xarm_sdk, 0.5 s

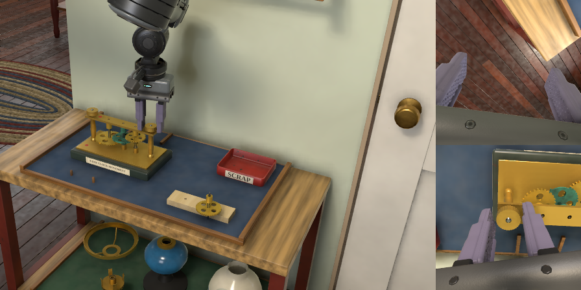R 384 -438 127, 0 0 -100, -17 99 0, 34. L 393 -11 218, -2 -16 -99, -79 -60 11, 94. Base. Camera -637 -917 723, 83 26 -50, 33 -94 6
right.set_servo_cartesian([383.8, -437.7, 127.3, -179.9, 0.2, -170.5])
right.set_gripper_position(309)
left.set_servo_cartesian([393.3, -10.8, 217.7, 173.6, -6.5, -52.3])
left.set_gripper_position(850)
base.move(0.0, 0.0, 0.0)

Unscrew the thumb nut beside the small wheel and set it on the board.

right.set_servo_cartesian([383.7, -437.7, 127.4, -179.8, 0.2, -225.8])
left.set_servo_cartesian([393.2, -10.6, 217.5, 173.6, -6.5, -52.3])
base.move(-0.1, 0.0, 0.0)
